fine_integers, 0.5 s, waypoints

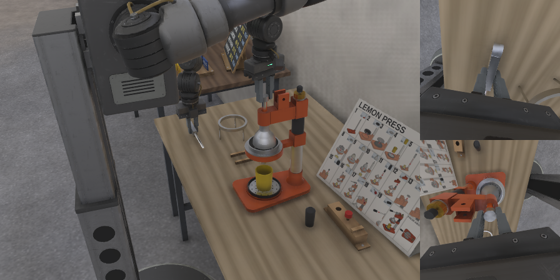R 405 16 365, 0 0 -100, -94 -34 0, 25. L 245 418 47, 0 0 -100, 100 9 0, 15. Base. Camera 24 -1080 973, 16 82 -54, 97 -23 -6
40482,1566,36526,25657,-18095,55,2480,24541,41794,4668,-21215,-23152,14,1527,0,0,0

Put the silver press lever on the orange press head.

40388,1468,33515,25674,-18089,61,3980,24495,41766,4760,-21207,-23161,7,5,-10,1,0
